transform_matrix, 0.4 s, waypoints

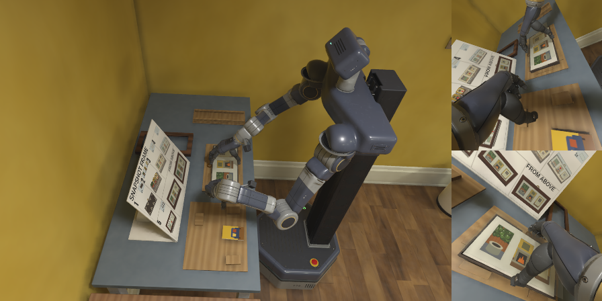R 456 -9 848, 0 6 -100, 100 1 1, 96, tips 16 -18 119, 21 110 121, 4 110 122, -13 109 121, -28 104 102. L 474 243 903, 0 -1 -100, -36 93 -1, 39, tips 15 -10 125, 15 -84 126, 6 -44 74, -10 -41 66, -22 -39 59. Base. Camera 480 992 1951, -2 -70 -72, -100 -2 4
right matrix: -0.006 1.000 0.005 0.456 0.998 0.005 0.058 -0.009 0.058 0.005 -0.998 0.848; gripper: 0.096; thumb: 0.016 -0.018 0.119; index: 0.021 0.110 0.121; middle: 0.004 0.110 0.122; ring: -0.013 0.109 0.121; little: -0.028 0.104 0.102
left matrix: -0.933 -0.359 0.003 0.474 -0.359 0.933 -0.005 0.243 -0.001 -0.006 -1.000 0.903; gripper: 0.039; thumb: 0.015 -0.010 0.125; index: 0.015 -0.084 0.126; middle: 0.006 -0.044 0.074; ring: -0.010 -0.041 0.066; little: -0.022 -0.039 0.059
base: 0.000 0.000 0.000

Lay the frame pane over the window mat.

right matrix: 0.001 1.000 0.001 0.455 0.998 -0.001 0.060 -0.011 0.060 0.001 -0.998 0.843; thumb: 0.015 -0.015 0.120; index: 0.021 0.105 0.123; ring: -0.013 0.107 0.122
left matrix: -0.933 -0.359 0.003 0.474 -0.359 0.933 -0.005 0.242 -0.001 -0.005 -1.000 0.903; gripper: 0.040; middle: 0.006 -0.044 0.075; little: -0.022 -0.040 0.058
